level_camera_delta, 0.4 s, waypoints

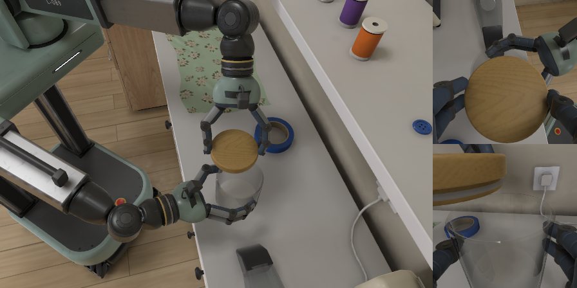R 54 619 301, 88 22 42, 43 0 -90, 91, tips 0 -57 146, 12 51 147, -12 52 147. L 47 532 350, 2 84 -54, -100 0 -4, 91, tips 0 57 146, 12 -51 147, -12 -52 147. Camera 1550, 1 83 56, 100 -1 0

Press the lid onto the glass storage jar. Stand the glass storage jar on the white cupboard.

R493496503501495500486t500535497i500471497m500471497 L505503462499501500486t500464497i500529497m500529497
